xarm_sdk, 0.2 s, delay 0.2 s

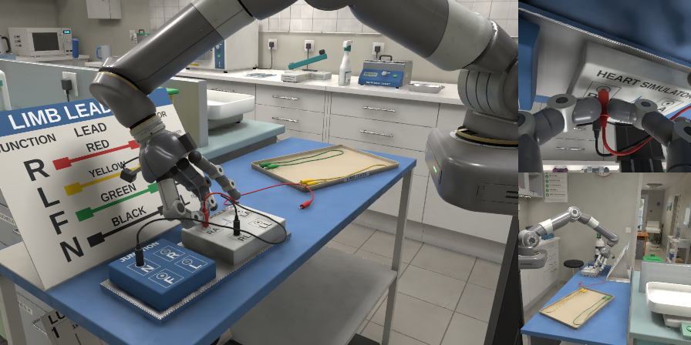R 569 173 66, -52 -2 -85, -4 -100 5, 5, tips 0 -16 158, 30 94 176, 0 12 160, -30 94 176. Base. Camera 298 857 409, 22 -92 -33, -97 -24 1
arm.set_servo_cartesian([568.6, 173.5, 65.7, 176.8, 31.2, -4.0])
arm.set_gripper_position(25)
arm.move_thumb(0.0, -15.6, 158.0)
arm.move_index(30.3, 94.0, 176.2)
arm.move_middle(0.0, 12.2, 160.3)
arm.move_ring(-30.3, 94.0, 176.1)
base.move(0.0, 0.0, 0.0)

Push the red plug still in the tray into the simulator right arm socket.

arm.set_servo_cartesian([567.7, 173.4, 53.7, 176.7, 31.2, -4.0])
arm.set_gripper_position(0)
arm.move_thumb(0.0, -1.4, 149.0)
arm.move_index(30.3, 94.1, 176.1)
arm.move_middle(0.0, -10.6, 145.6)
arm.move_ring(-30.3, 93.7, 176.5)
